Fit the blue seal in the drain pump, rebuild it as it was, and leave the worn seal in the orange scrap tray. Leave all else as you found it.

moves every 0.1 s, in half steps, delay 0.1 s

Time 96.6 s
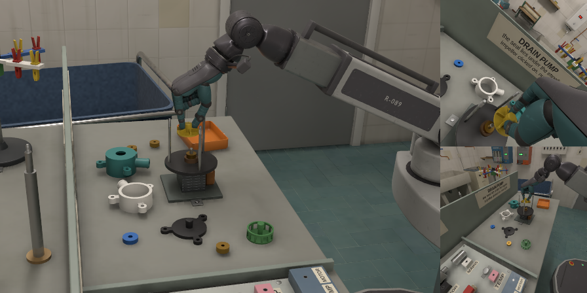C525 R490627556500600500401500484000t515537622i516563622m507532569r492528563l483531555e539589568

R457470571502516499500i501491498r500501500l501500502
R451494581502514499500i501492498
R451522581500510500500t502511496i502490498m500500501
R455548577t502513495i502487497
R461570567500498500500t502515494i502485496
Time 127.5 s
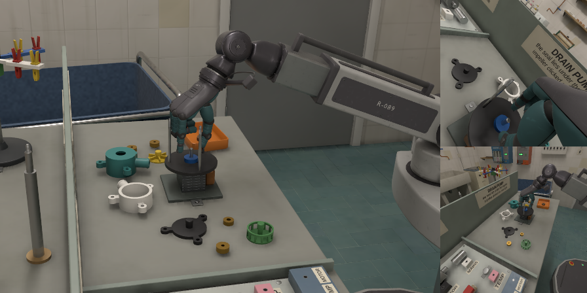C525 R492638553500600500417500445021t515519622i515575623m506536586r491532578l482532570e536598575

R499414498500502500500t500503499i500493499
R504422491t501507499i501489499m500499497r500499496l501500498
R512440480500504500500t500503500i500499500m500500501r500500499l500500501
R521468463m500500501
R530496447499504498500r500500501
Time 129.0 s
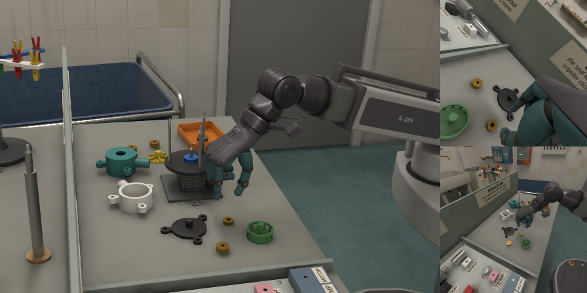C525 R512652518500600500410500456014t515524622i515571623m506536587r491531578l481532571e555607545

R501536497
hold
hold
R498498501
R498500501500502500500
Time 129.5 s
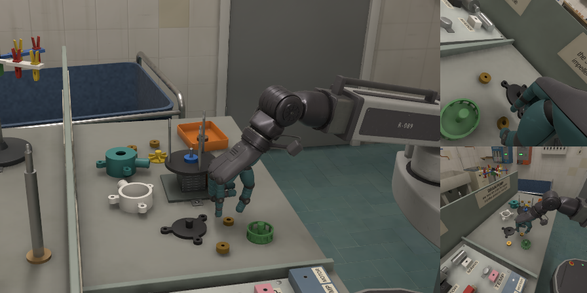C525 R512658517500600500410500456014t515524622i515571623m506536587r491531578l481532571e557613543

hold
hold
R499512503
R497526504t500502500i500495500
R497526504t500506500i501492499
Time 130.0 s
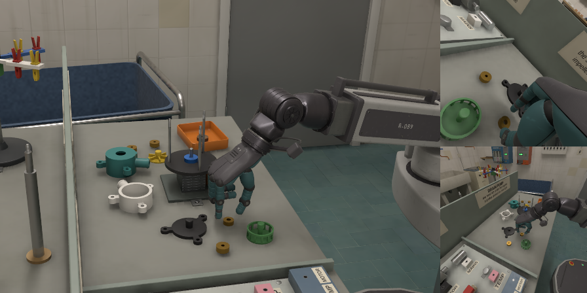C525 R512660517500600500410500457014t515524622i515571623m506536587r491531578l481532571e557614543

R499520503t500509500
R499510503t500510500i500495499
Rt500504500i499500500
Rt500501499i499503500
Rt500505498i500497500m500499497r500499497l501500498
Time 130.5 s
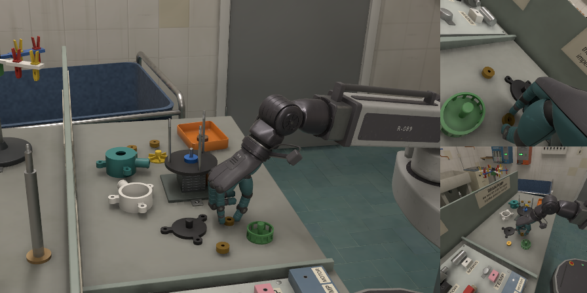C525 R513663517500600500410500457004t515531623i515565622m506536587r491531578l481532571e557617543

Rt501507497i501495499m500498496r500499496l502499496
Rm500498496r500499496
Rt500506498m500498496r500499496l502500496
R498502501m500498496r500499496l502500496
Rt500505499m500499496r500499496
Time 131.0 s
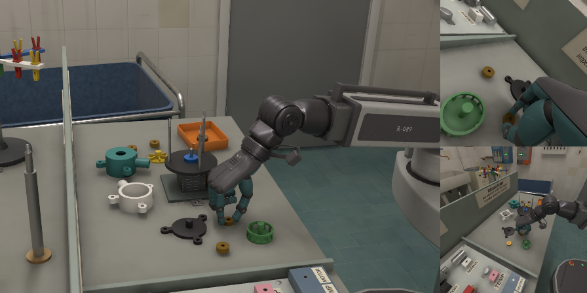C525 R512663517500600500410500457001t515532621i516564622m506534582r491530574l483531566e557618543

R498494501m501499496r500499496l501500497
R496478502m501499496r500499496l500500497
R497454504500502500500
R497430506m500500497r500500496
R492414511498504501500
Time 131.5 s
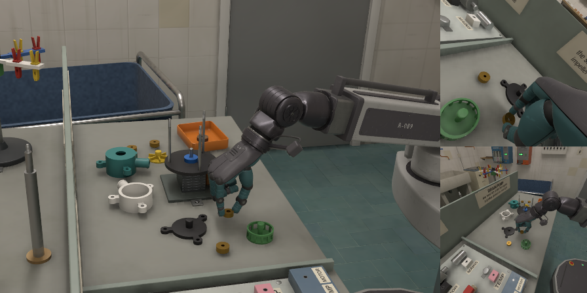C525 R512656517500600501409500458001t515533621i516564622m507532577r492529570l483531561e557614543

R487406518499506498500
R483404527499506498500
R479406537500504500500t501505499m500500499r500500497
R474414548500504500500
R467420557500506500500
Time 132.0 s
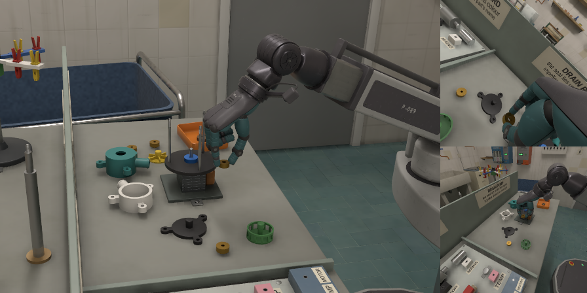C525 R508631524500600500408500462001t515533622i516564622m507533575r492529568l483531560e553593547

R461434567500506500500
R455448577500506500500
R453470581502506499500
R454494578
R460520568500504500500
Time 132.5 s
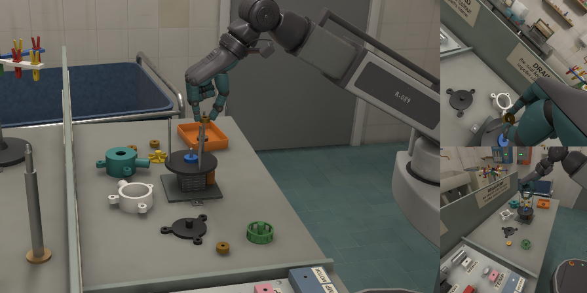C525 R498618543501600500406501467001t515533622i516564622m507533574r492529567l483531560e544579560

R468540554501504502500
R479556537501504502500
R490566519
R497564506500502500500
R499552503
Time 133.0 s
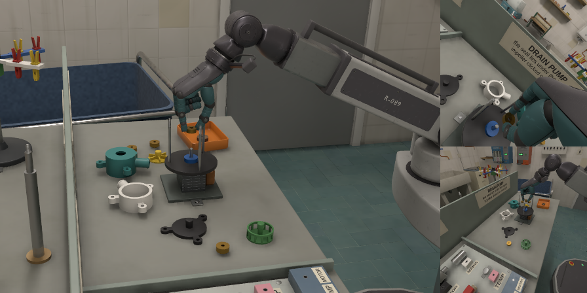C525 R492631553500600500405500469001t515533622i516564622m507533574r492529567l483531560e539589569

R498534501
R498514501
hold
hold
R499502503
R499508503
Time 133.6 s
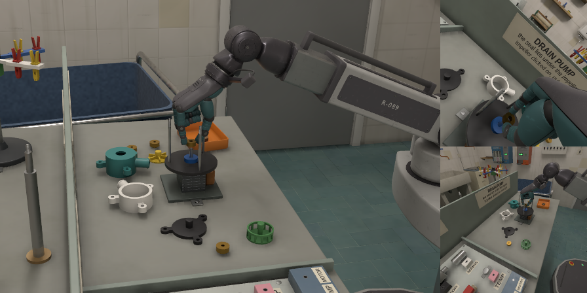C525 R492637553500600500405500470001t515533622i516564622m507533574r492529567l483531560e539595569

R499516503
R498522501
R498526501
R498528501t501504499i500497500r500500499
R499520503t500501500i500499500
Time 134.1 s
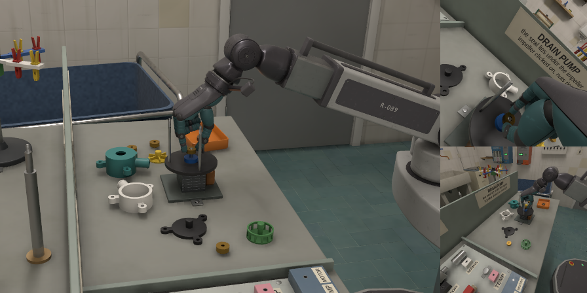C525 R492642553500600500405500470001t515533622i516564622m507533574r492529567l483531560e540599570

R498508501t500499500i500501500r499500500l500500499
Rr500500499l500500499
Rt500499500i500501500r500500499l500500501
Rt500499500i500501500r501500500l500500501
Rt500497500i500503500
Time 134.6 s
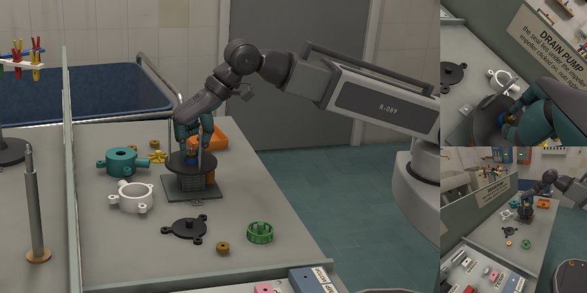C525 R492644553500600500405500470003t515531622i516566623m507533574r492529567l482531559e540601570

hold
R499498503t500496500i500503500m500501503r499500503l500500502
Rt500495500i500503500m499502508r499500505l500501504
Rm499502506r499500505l500501508
Ri499501500m499502505r500500505l500501505
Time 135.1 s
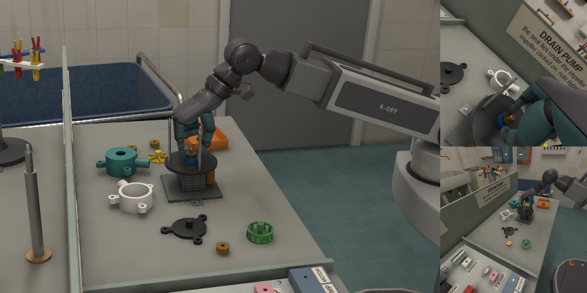C525 R492644553500600500405500470011t515526622i516570623m507534579r492529571l482531562e540601570

Rm500501503r500501503l500501504
Ri499500500m500501503r500501503l500501502
Rm500501503l500501502
R498490501m500501503r500501502l500501502
R498472501r500501502l500500503
R498450501m500500502l500500503
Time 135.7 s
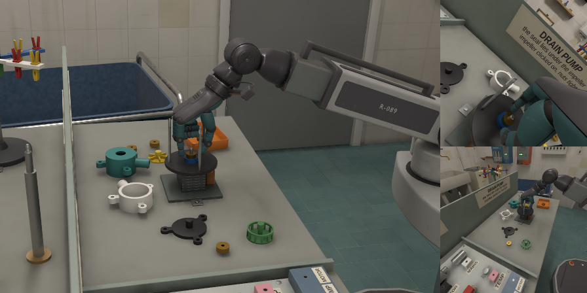C525 R492643553500600500405500470014t515524622i515571623m506536584r492530577l482533568e540600570

R499430503
R498420505t500502500i500499500m500500501
R492422511t500507499i501494500m500499498r500500497l501500498
R485438522500502500500t500501500i500499500m500500501r500500499l501500500
R477464538t500499500i500501500m500500501l500500501
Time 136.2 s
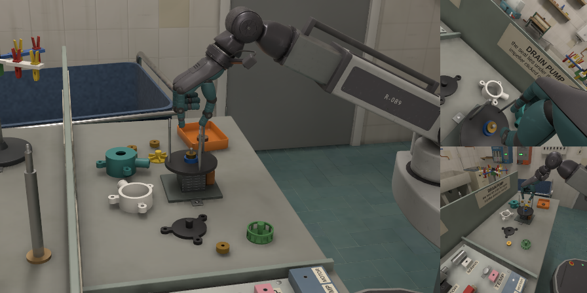C525 R491625554500600500405500470011t515526622i515569623m506536586r492531578l482532570e539585570

R468494554r500500501
R458524569
R453548573500502500500
R453562573
R456572570
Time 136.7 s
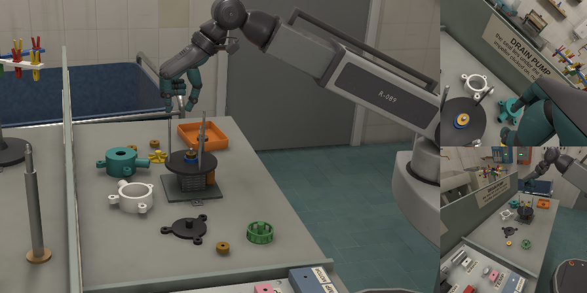C525 R482625569500600500404500471012t515525622i515570623m506536587r492531578l482532571e530585582

R460580565500502500500
R465582558
R471582550501502502500
R479574537
R488558520
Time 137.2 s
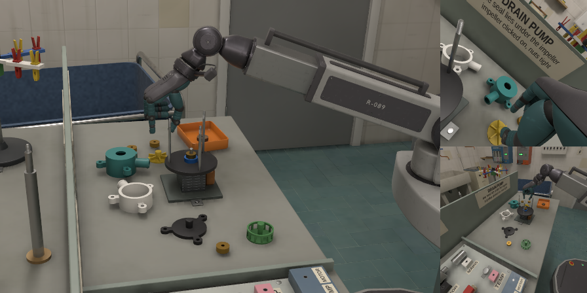C525 R472646585500600499404500472012t515525622i515570623m506536587r492531578l482532571e522603595

R493534508502502499500
R497514504
hold
hold
hold
